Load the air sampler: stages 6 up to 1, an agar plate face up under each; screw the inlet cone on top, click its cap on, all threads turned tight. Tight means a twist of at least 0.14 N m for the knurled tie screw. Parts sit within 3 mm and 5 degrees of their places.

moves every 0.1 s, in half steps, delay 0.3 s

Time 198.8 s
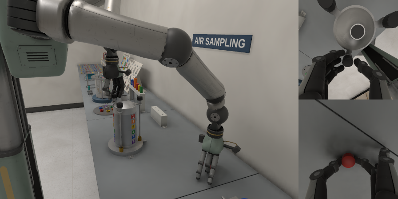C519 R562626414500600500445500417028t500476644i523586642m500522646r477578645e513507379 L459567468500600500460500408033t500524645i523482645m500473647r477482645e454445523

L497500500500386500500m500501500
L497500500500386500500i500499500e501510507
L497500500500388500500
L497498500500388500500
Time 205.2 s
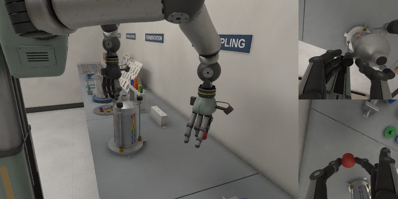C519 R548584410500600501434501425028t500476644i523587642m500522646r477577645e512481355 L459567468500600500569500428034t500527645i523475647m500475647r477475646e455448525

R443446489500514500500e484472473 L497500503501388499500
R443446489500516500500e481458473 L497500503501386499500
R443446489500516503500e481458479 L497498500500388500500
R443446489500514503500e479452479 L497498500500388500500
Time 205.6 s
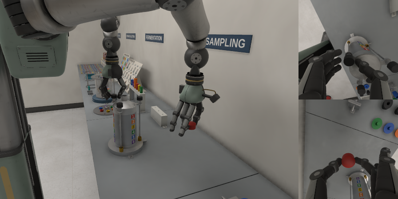C519 R535573408501600500426501433028t500476644i523587642m500522646r477577645e508476346 L459567468500600500600500505034t500527645i523475647m500475647r477475646e455451527

R443448489500514500500e477456478 L497498500500388500500t500498500i500502500m500502500r500501500
R448450491500514500500 L497498500500388500500t500495500i500506500m500506500r500505500
R452454492499512501500e481476485 L497500503500392500500t500491500m500509500r500508500e501510507
R466466495499508501500e487474493 L499500501500410500500t500501500i500506500m500506500r500506500
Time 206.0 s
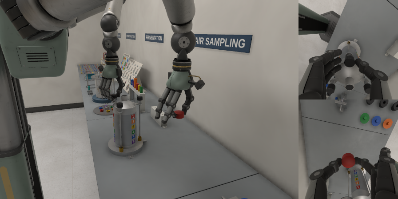C519 R524561405501600500419501442028t500476644i523587642m500522646r477577645e503466339 L459567468500600500561500579034t500527645i523475647m500475647r477475646e455453528

R479480496e490478499 L497498500500438500500t500502500i500506500m500506500r500505500
R489492500501502501500e494488500 L496498499500488500500t500499499i500502499m500501499r500502500
Re500498503 L497500500500538500500t500487496i500504498m500505498r500504499
L499500501500578500500t500477492i500508497m500510496r500508497
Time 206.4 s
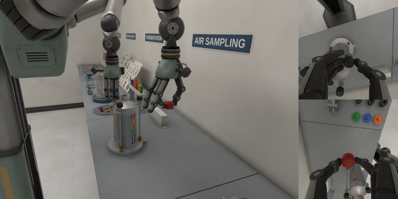C519 R515553403501600500414500448028t500476644i523587642m500522646r477577645e499460335 L459567468500600500493500600025t500524645i523481647m500482647r477482646e456455529

L499498501500602500500t500472488i500511496m500514495r500511495
L499498499499612499500t500475489m500515494e499488493
L497498494497614500500i500506498m500518494r500506498
L497498492499616501500t500479491r500502500
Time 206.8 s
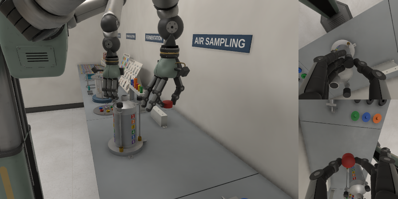C519 R514553403500600501414500449028t500476644i523587642m500522646r477577645e498458335 L459568469500600501528500596021t500521644i523488645m500482646r477488645e456454529

L497498492500616500500t500480492i500500501m500518494r500500501e500486492
L494498492499616499500t500482492r500499501e498486487
L493498490499614499500t500483493i500498501m500517494r500498501e500490492
L491498492497614500500t500484494e499490493
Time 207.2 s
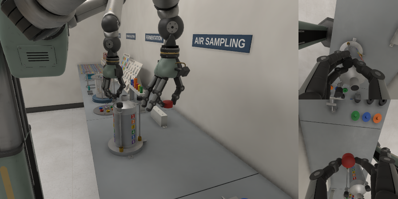C519 R515553403500600500414500449028t500476644i523587642m500522646r477577645e498458335 L459568469499600501591500541020t500519644i523495642m500481647r477495642e455453528

L491498492499614501500t500485495i500498501m500516495r500498501e500490492
L490498493499614501500t500486495e500492492
L490498493497614500500i500498500m500515495e497492492
L489500494497616500500t500487495i500498500r500498500e499492493
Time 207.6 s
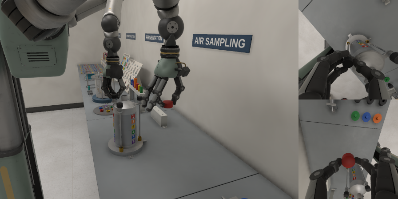C519 R515553403500600501414500449028t500476644i523587642m500522646r477577645e498458335 L460568469500600500591500458020t500519644i523494643m500481647r477493643e455449526

L490498496499616501500t500489495m500513496e499492493
L489498497499616501500t500489496m500515496e499492493
L490500499497612500500m500516495r500499501e497492494
L490500499497614500500t500488495i500501500m500518494r500501500
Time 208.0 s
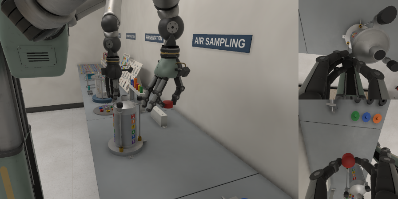C519 R515553403500600501414500449028t500476644i523587642m500522646r477577645e498458334 L460568468500600500527500404021t500518645i523492644m500480647r477491644e454447524

L490500502500616500500
L493500501500614500500
R497498500 L493500501499608501500t500491497m500514496e497490494
L494500503499590501500t500497499m500505499r500499500
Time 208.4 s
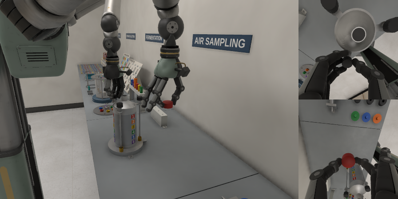C519 R514553403500600501414500449028t500476644i523587642m500522646r477577645e498458334 L459568468500600500445500416021t500518644i523491644m500479647r477491644e454445522

Rt500525490 L496500501499560501500t500501500i500499500m500499500
L496500501500510500500i500498500
L497500503500462500500t500501500r500498500
L499500501500424500500t500501500i500498500m500499500r500498500
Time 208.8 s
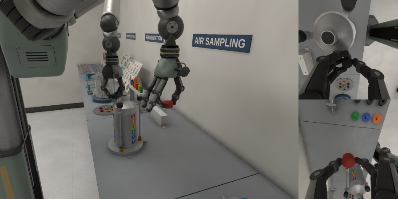C519 R514553403500600501414500449028t500476644i523587642m500522646r477577645e498458335 L459568468500600500403500474022t500518645i523492644m500479648r477491644e454443520

L497498500500398500500t500503500i500496501m500498500r500496501e500508508
L496498501500388500500t500508500i500489501m500494499r500490501
L497498500500388500500i500488502m500496499r500489502
L497500500500388500500t500505500i500490502m500499499r500490502e503514508
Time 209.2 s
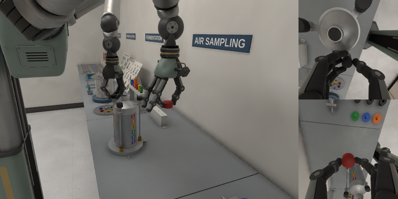C519 R514553403500600501414500449028t500476644i523587642m500522646r477577645e498458335 L459568468500600500419500442026t500520645i523490644m500476648r477489644e454444521

L499500501501386499500t500502500i500494501m500502499
L499500501501386499500i500496501m500502500r500496501
L496500501500388500500e501510507
L496500501500388500500m500501500
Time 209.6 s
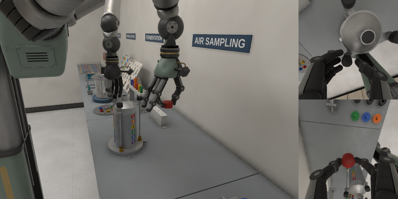C519 R514553403500600501414500449028t500476644i523587642m500522646r477577645e498458335 L459568468500600500490500400036t500526645i523478646m500473647r477478646e454446523

L497498500501386501500
L497498500500388500500e501512507
L497500500500388500500
L497500500500386500500
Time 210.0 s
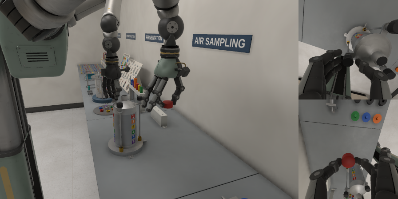C519 R514553403500600501414500449028t500476644i523587642m500522646r477577645e498458335 L459568468500600500569500428034t500527645i523476647m500475647r477476647e455448525

L497500503501388499500e503510506
L497500503501386501500
L497498500500388500500e500510506
L497498500501388499500
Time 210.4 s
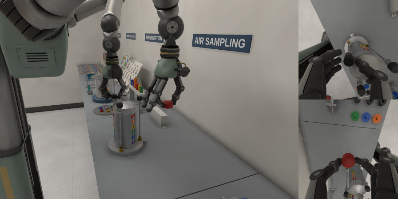C519 R514553403500600501414500449028t500476644i523587642m500522646r477577645e498459334 L459568468500600500600500506034t500527645i523475647m500475647r477475647e455451527

L497498500500388500500
L497500500500386500500e501510507
L497500503500392500500t500499500i500502500m500502500r500502500
L499498501500412500500t500495500i500505500m500505500r500505500
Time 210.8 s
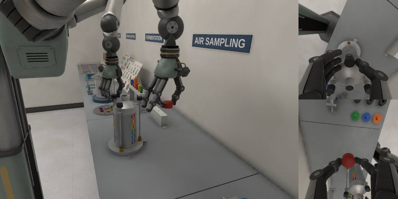C519 R514553403500600501414500449028t500476644i523587642m500522646r477577645e498459334 L459568468500600500561500579034t500527645i523475647m500475647r477475647e456453528

L497498500500436500500t500492500i500509500m500508500r500508500
L496500501500466500500t500490500i500505500m500505500r500505500
L496500501500488500500t500501500i500505500m500505500r500505500
Lt500499500i500501500m500502500r500501500
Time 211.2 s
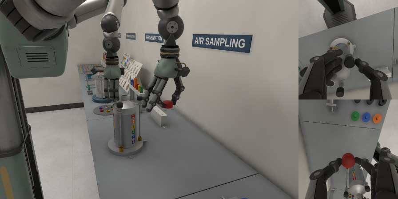C519 R514553403500600501414500449028t500476644i523587642m500522646r477577645e498459334 L459568468500600500493500600030t500525645i523478647m500478647r477478647e456456530

Lt500490496i500505498m500506498r500504498
L496500499500506500500t500479492i500509497m500509497r500508497
L497500500500524500500t500473487i500512495m500513495r500512495e500494494
L499498499500550500500t500475488
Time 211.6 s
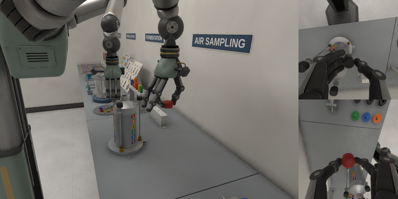C519 R514553403500600501414500449028t500476644i523587642m500522646r477577645e498459334 L459568468500600500483500599024t500524646i523483647m500481647r477483647e456456530

Rm500460478 L499498496499580499500t500475489i500506498m500516494r500507498
L499498496499602499500t500477490m500518494r500503500e499490496
L500496494500612500500
L499496493500616500500
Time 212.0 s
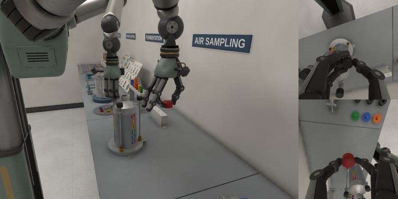C519 R514553403500600500414500449028t500476644i523587642m500522646r477577645e498459335 L459568469500600500509500600020t500518644i523495642m500480647r477494642e456455529

L499498493499616501500e499488493
L499498493497616500500
L498498490499616499500
L498498490499616499500e501486484
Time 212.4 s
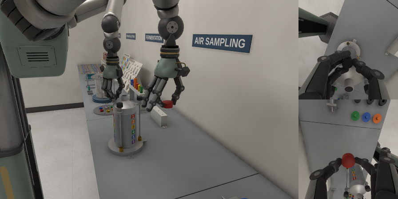C519 R515553403500600501414500449028t500476645i523587642m500522646r477577645e498458334 L459568469500600500580500560020t500518644i523497642m500480647r477496642e456454529

L497498489499616499500t500479490m500520493e501484482
L494498489499614499500t500479490i500502500m500523492r500502499e501490484
L491498489499616499500e501490487
L490498490499616501500m500525492e500490489
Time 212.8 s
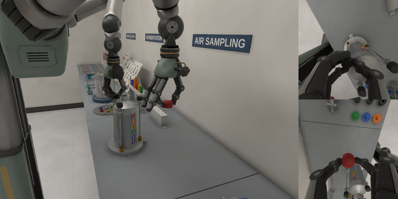C519 R514553403500600501414500449028t500476645i523587642m500522646r477577645e498458334 L460568469500600500598500479020t500516644i523497642m500478647r477496642e455451526

L489498492499616501500e498490490
L489498494497614500500i500501500m500527491r500501500e497490492
L487498496497614500500
L489498497497616500500
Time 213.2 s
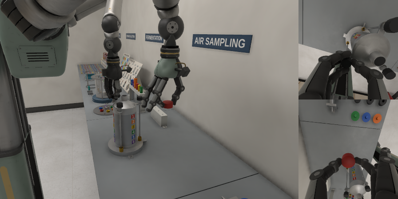C519 R515553403500600501414500449028t500476645i523587642m500522646r477577645e498458334 L460568467500600501548501412020t500515644i523498642m500477648r477498641e456448523

L490500499497616500500t500481491m500529489e497492494
L491500497497614500500e496488493
L491498497497614500500e496490493
L493498499497612500500e496492496
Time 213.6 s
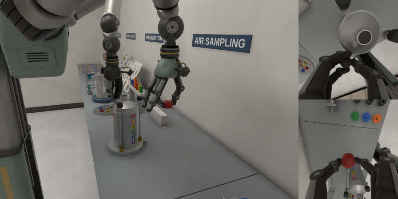C519 R514553403500600501414500449028t500476645i523587642m500522646r477577645e498458334 L459568467500600501464501407020t500514643i523499642m500476648r477498641e455446521

L492498500499594501500i500501500m500532488r500501500
L493498501499566501500
L496498499499538501500t500483492m500534487r500496502
hold
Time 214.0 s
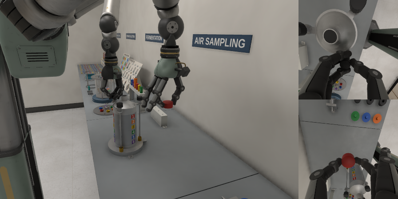C519 R515553403500600501414500449028t500476645i523587642m500522646r477577645e498458334 L458568467500600500408501462019t500512643i523499642m500475648r477502640e455443519

hold
Lt500488495m500521494r500496503
R496498501 L496498499t500496498m500510498r500498501
R487498513 Lt500501500m500501500r500499500
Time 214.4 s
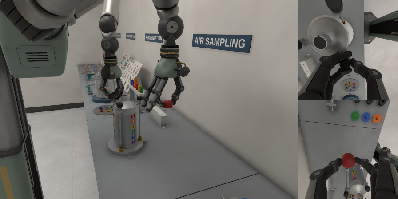C519 R514553403500600501414500449028t500476645i523587642m500522646r477577645e498458335 L458568467500600500401500484019t500511643i523500642m500475649r477504640e454443519

R476500527 Li500499500m500500499
R458500549 Lt500501500i500498500r500498500
R441500569 L497496497t500501500m500501500
R432500579 L497486497t500503500i500496501m500499500r500495501
R429502581e525480594 L500472500500498500500t500508500i500488502m500497499r500486503
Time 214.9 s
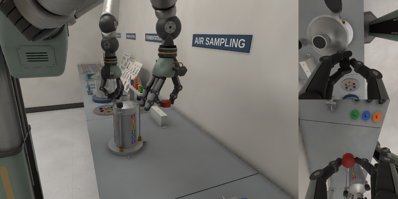C519 R512553406500600500414500449028t500476645i523587642m500522646r477577645e499458337 L457568467500600500401500484023t500513643i523500642m500472649r477503640e454443519

R427500583e521480602 L503458508500490500500t500512501i500481504m500495498r500479505
R427500583e517486603 L506454525500478500500t500512501i500481503r500474505
R429502584e511492606 L509470556500454500500i500486502m500499499r500482504
R429502584e504494607 L511490586500430500500t500505501i500492501m500502499
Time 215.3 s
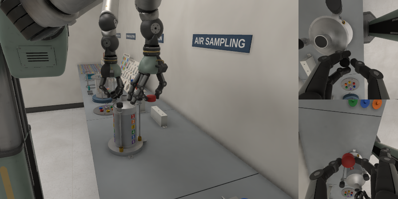C519 R499553422500600500414500449028t500476645i523587642m500522646r477577645e505454354 L458565467500600500401500484027t500516643i523495643m500470649r477499641e452440520

R430502586 L510500599500420500500i500495501m500504500e446530598
R433502583 L505500603501418499500m500504500e441560615
R441502566 L498500602503418500500m500504500e433574614
R455504549 L497500598503416500500m500503500e426564596
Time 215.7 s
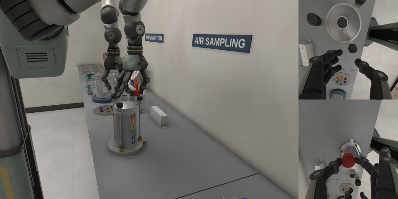C519 R484554439500600500414500449028t500476645i523587642m500522646r477577645e507451378 L460559478500600499412500452041t500527644i523476646m500467647r477475646e442437532

R475508523 L501498596503416500500m500503500e423562579
R490508504 L507498593503420500500
R497506497 L508498581503428500500m500501500
L506498568503440500500
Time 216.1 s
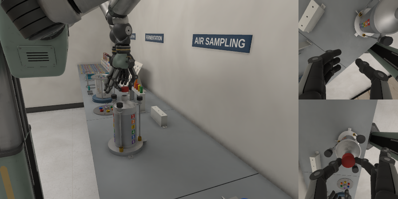C519 R471555455500600499414500449028t500476645i523587642m500522646r477577645e505451398 L461559502500600499458499409038t500528645i523474647m500472647r477474646e427451556

L503498545501460501500
R500498497 L500498523500480500500
L500498508501492499500
hold
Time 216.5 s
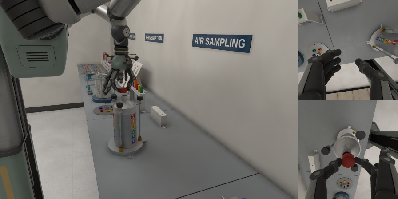C519 R470556456500600500414500449028t500476645i523587642m500522646r477577645e505452400 L462559520500600500512500401036t500528645i523474647m500474647r477474646e412459566

hold
hold
L499498496
hold
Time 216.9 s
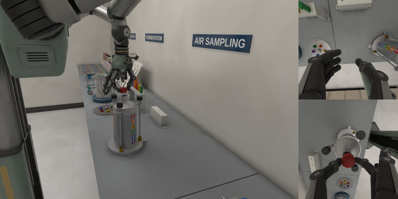C519 R470556456500600500414500449028t500476645i523587642m500522646r477577645e505452399 L462559524500600500522500402036t500528645i523474647m500474647r477474646e410460567

R499500496 L500498494
hold
L500498494
hold
hold
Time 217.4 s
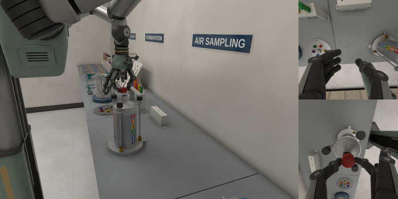C519 R470556456500600500414500449028t500476645i523587642m500522646r477577645e505452399 L462559524500600500522500402036t500528645i523474647m500474647r477474646e410460567

hold
R501506499499500501500
R504514499497500503500
R504518499497500503500
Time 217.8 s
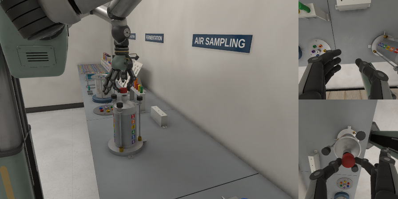C519 R470557456500600500414500449028t500476645i523587642m500522646r477577645e505452399 L463559524500600500522500402036t500528645i523474647m500474647r477474646e410460567

R503516497496500501500
R500516497
R497514497
R499514496
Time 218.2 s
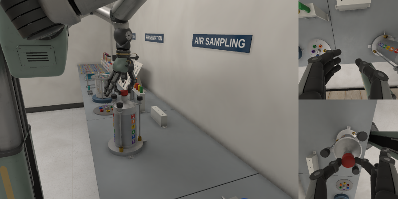C519 R471560456498600498414497449028t500476645i523587642m500522646r477577645e506455400 L463559524500600500522500402036t500528645i523474647m500474647r477474646e410460567

R499514496
R499516496
R499514496
R499516496
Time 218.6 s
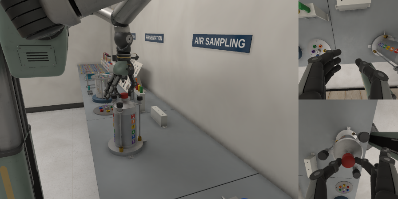C519 R471563456498600497414497449028t500476645i523587642m500522646r477577645e506457402 L463559524500600500522500402036t500528645i523474647m500474647r477474646e410460567

R499518496
R499516496t500527488m500463481
hold
R499516496
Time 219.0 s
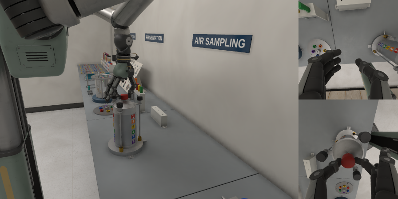C519 R471565456499600497414497449028t500476644i523587642m500522645r477577645e506458403 L462559523500600500522500402036t500528645i523474647m500474647r477474646e410460567

hold
hold
R497508494
R497502494
R497498494
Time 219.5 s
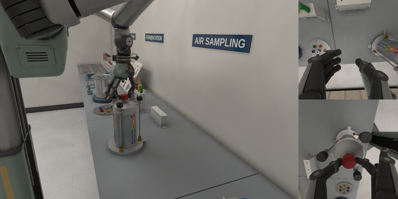C519 R472565456499600497414497449028t500478643i523587642m500523646r477577645e507459403 L463559524500600500522500402036t500528645i523474647m500474647r477474646e411460567

R497494494
hold
hold
Rt500519493m500469487
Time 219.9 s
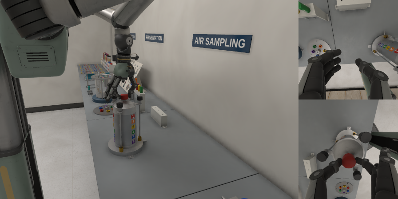C519 R472565456498600497414497449028t500478644i523587642m500523646r477577645e506458403 L463559524500600500522500402036t500528645i523474647m500474647r477474646e410460567

R496498496t500507498i500501500m500489497
Rt500500499m500500501
Rt500500499m500501500
Rt500500499
R499498496i500498501m500501500
R499488496t500498500i500499501m500503500r500502499
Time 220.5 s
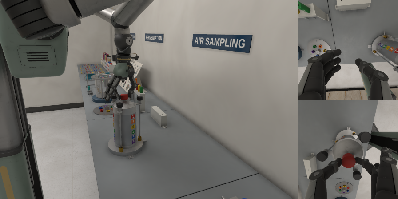C519 R471564456498600497414497449030t500476644i523587642m500524647r477577645e506458403 L463559524500600500522500402036t500528645i523474647m500474647r477474646e410460567

R500472497t500494501i500506496m500507500r500509495
R504452493t500488501i500511492m500509500r500517491
R511440486t500490501i500507495r500517490
R532454467503500500500t500494500i500511491m500505500r500513492e499468441
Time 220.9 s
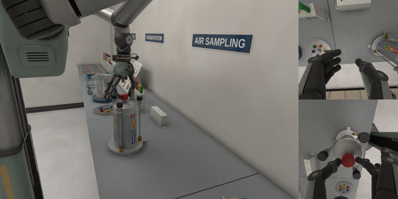C519 R471563456498600497414497449035t500473644i523587642m500526647r477578645e506458402 L463559524500600500522500402036t500528645i523474647m500474647r477474646e410460567

R555474447t500498500r500509493
R566482436501500499500r500507494
R570486431i500507494
R570488431r500504496
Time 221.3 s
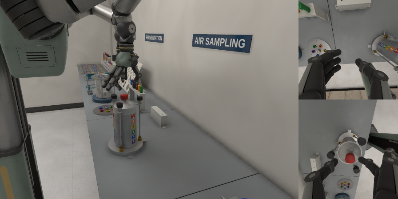C519 R477552451498600498414498449053t500464645i523595636m500534647r477597634e506451393 L462559524500600500522500402036t500528645i523474647m500474647r477474646e410460567

R569488433501500499500
R569486433r500503498e489500417
R567486434
R559488443500500497500i500502498r500503497
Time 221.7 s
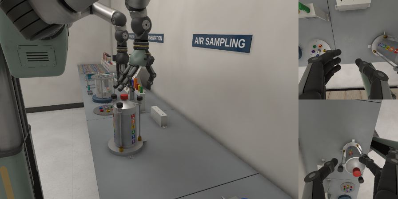C519 R492550437499600499414498449053t500464645i523600632m500535647r477599632e507450373 L463559523500600500522500402036t500528645i523474647m500474647r477474646e410460567

R549490453 L499498499
R531494469i500502498r500501499
R515496484
Ri500503497
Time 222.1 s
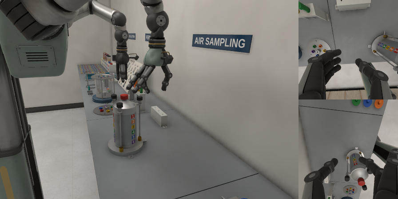C519 R507547424500600500414500449053t500464645i523601631m500535647r477602630e504451355 L463559523500600500522500402036t500528645i523474647m500474647r477474646e410460567

R499498499
hold
hold
hold
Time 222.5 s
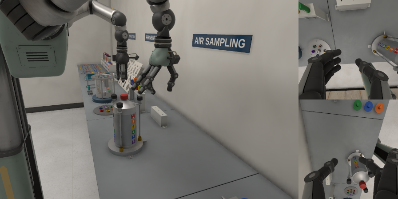C519 R510547421500600500414500449053t500464645i523601631m500535647r477603629e503452351 L463559523500600500522500402036t500528645i523474647m500474647r477474646e410460567

hold
hold
hold
hold
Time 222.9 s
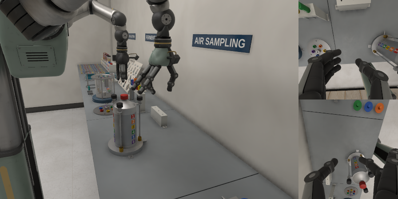C519 R510547421500600500414500449053t500464645i523601631m500535647r477603629e503452351 L463559523500600500522500402036t500528645i523474647m500474647r477474646e410460567

hold
hold
hold
hold
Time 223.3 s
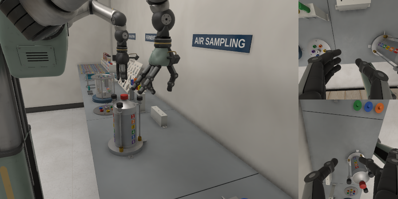C519 R510547421500600500414500449053t500464645i523601631m500535647r477603629e503452351 L463559523500600500522500402036t500528645i523474647m500474647r477474646e410460567

done
